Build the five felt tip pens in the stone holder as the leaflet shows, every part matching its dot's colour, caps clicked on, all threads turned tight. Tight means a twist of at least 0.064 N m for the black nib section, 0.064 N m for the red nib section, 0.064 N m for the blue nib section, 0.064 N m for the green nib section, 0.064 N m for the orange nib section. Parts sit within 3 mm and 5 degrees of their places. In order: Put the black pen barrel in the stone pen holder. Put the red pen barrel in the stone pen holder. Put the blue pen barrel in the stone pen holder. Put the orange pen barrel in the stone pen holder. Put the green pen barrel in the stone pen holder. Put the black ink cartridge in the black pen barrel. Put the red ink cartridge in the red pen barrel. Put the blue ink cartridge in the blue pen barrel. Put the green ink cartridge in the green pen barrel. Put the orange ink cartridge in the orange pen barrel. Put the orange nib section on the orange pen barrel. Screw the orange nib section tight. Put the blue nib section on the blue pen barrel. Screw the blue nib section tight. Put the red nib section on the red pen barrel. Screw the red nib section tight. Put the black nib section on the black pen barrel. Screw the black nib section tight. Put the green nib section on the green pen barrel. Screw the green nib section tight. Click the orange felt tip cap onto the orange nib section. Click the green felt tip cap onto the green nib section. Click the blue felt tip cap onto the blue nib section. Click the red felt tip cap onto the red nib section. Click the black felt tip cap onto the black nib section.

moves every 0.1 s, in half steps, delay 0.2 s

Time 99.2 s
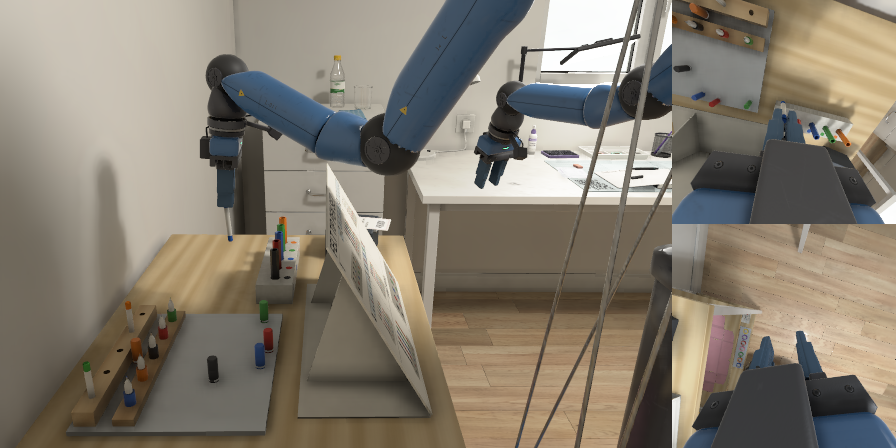C521 R597601588490595530590495543034e640532501 L453585502492600499493501600008e525548465

L559502579502504505500
L555508570502504505500
L538514548502504505500
L522518527
L510514512
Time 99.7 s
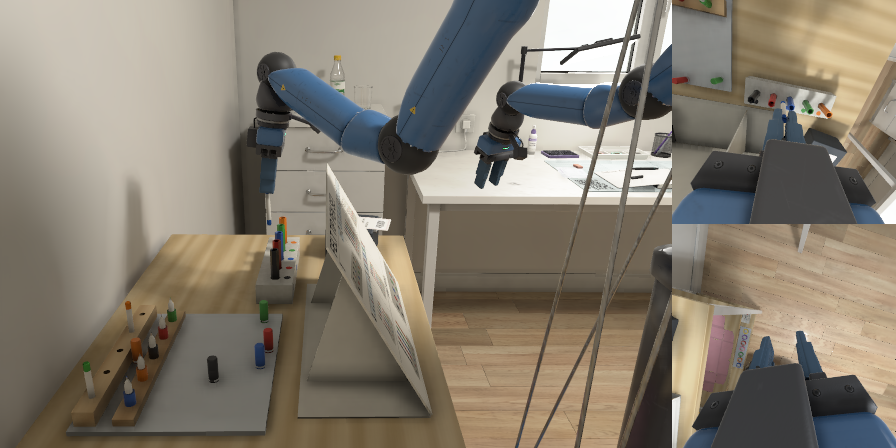C521 R597601588490595530590495543034e640532501 L470586524488599499499501600008e533550472

hold
hold
hold
L503506499
L504516500
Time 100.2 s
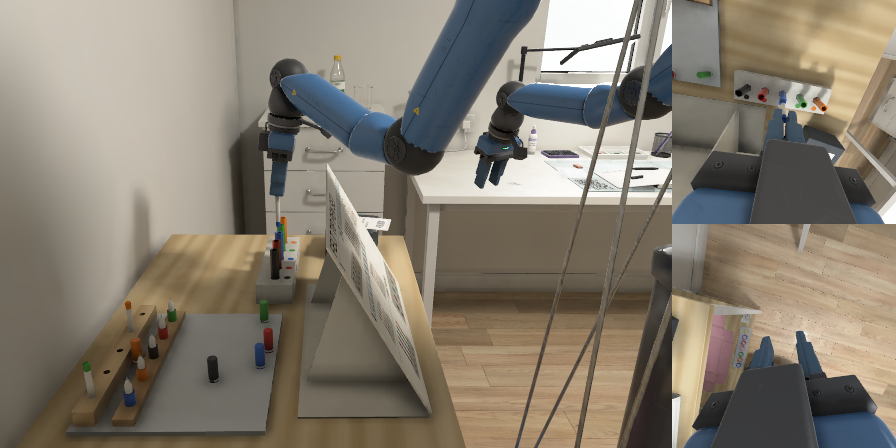C521 R597601588490595530590495544034e640532501 L473589528486599500500500600008e535550472

L504520502
L499520502
L500530500
L501542498
L501550498
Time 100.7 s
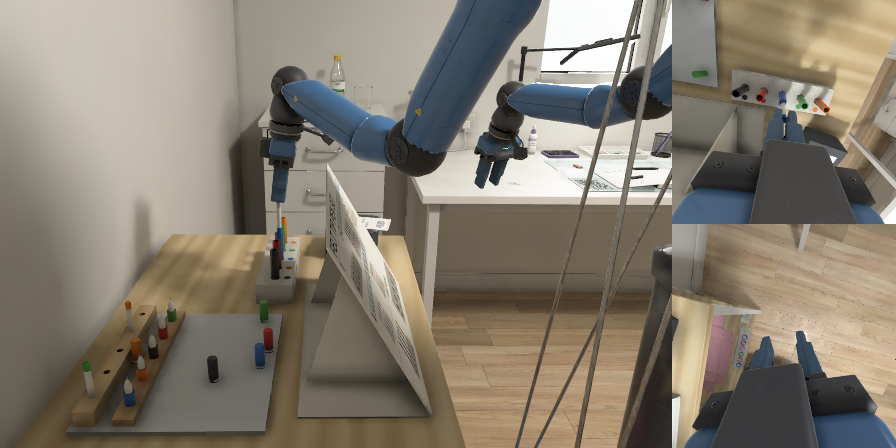C521 R597601588490595530590495544034e640532501 L473593528487599500500500600008e535551472

L500554500
L500548500
L500538500500502500520
L501520498
L501506498
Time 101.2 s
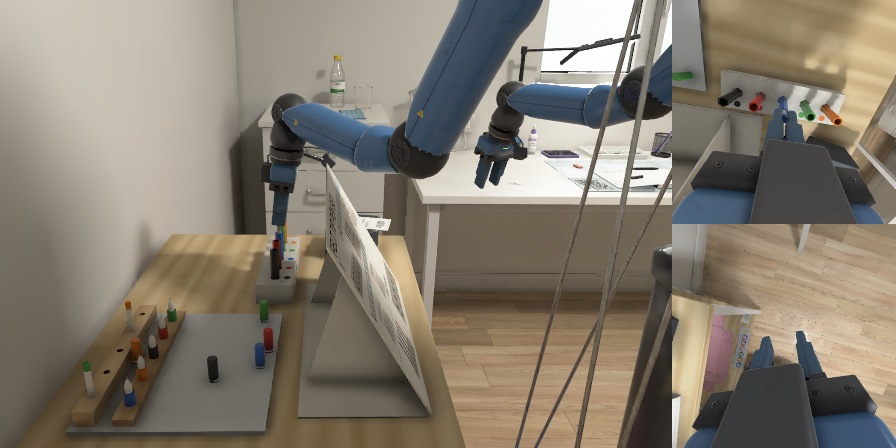C521 R597601588490595530590495544034e640532501 L473607528487599500500500600008e536551471

hold
L500498500
hold
hold
hold
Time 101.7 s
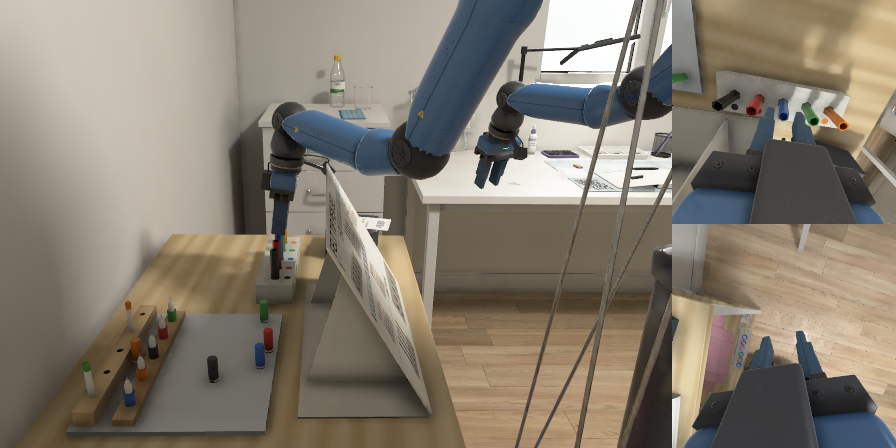C521 R597601588490595530590495544034e640532501 L473609528487599500500500600028e536551471

hold
hold
hold
L497484496500498500500
L491470491498496499500
